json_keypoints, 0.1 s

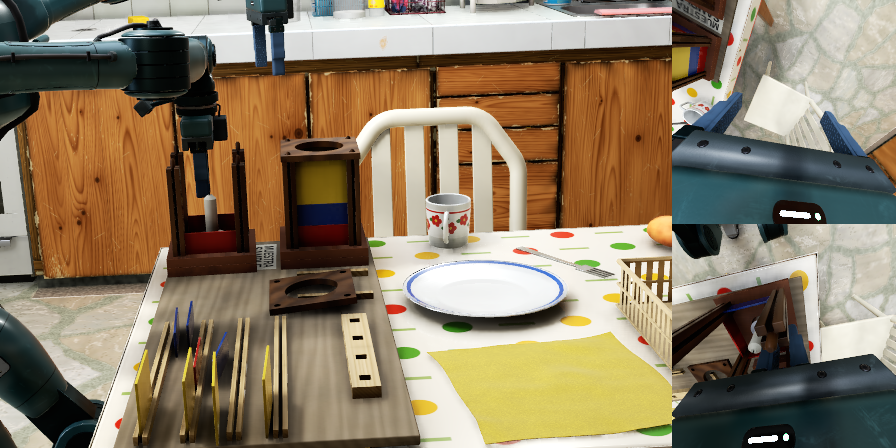R 375 141 118, 1 0 -100, -3 100 0, 13. L 487 371 279, 1 0 -100, -26 97 0, 110. Base. Camera 515 -1469 532, 4 96 -29, 100 -5 -3
{"right": {"points": [373.6, 141.1, 238.5, 375.1, 124.1, 118.5, 374.2, 157.6, 118.4]}, "left": {"points": [485.5, 371.0, 398.5, 469.6, 433.7, 278.4, 503.5, 308.3, 278.7]}, "base": [0.0, 0.0, 0.000]}

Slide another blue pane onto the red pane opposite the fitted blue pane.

{"right": {"points": [374.8, 131.4, 266.5, 375.6, 114.3, 146.5, 375.9, 147.8, 146.4]}, "base": [0.1, 0.0, 0.000]}
